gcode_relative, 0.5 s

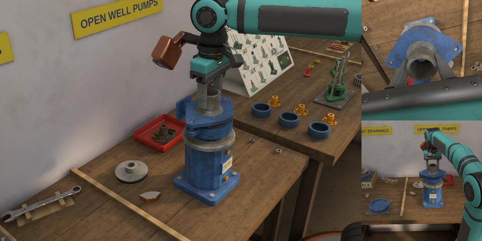R 524 -48 1022, 0 0 -100, 37 93 0, 54. Camera 348 779 1480, 25 -81 -53, -96 -29 -1

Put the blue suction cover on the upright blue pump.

G91 G1 X0.2 Y-0.6 Z-11.2 A0.0 B0.0 C0.0 S43.7
